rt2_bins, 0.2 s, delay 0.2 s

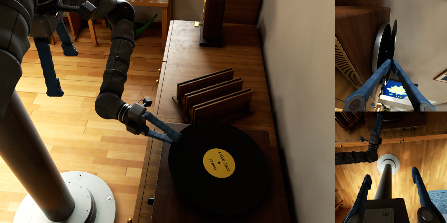R 327 -94 418, 0 0 -100, 9 -100 0, 124. L 586 -47 134, 92 -38 -11, 10 -4 99, 1. Camera 618 -581 850, -7 67 -74, 99 11 0

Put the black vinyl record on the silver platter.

0 128 128 128 128 128 128 0 128 129 121 130 131 128 255
